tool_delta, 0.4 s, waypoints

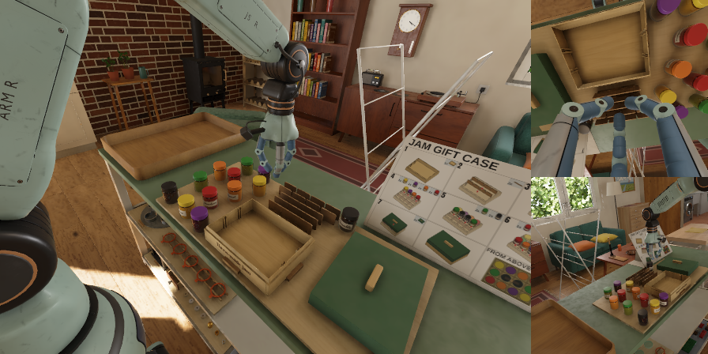R 38 316 524, -1 100 -1, -9 1 100, 20, tips 0 -18 147, 15 9 146, -16 9 146. Base. Camera 533, 2 55 84, 100 -4 0

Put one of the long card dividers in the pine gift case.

R433542574500499552501t500501499i500500500m500500500
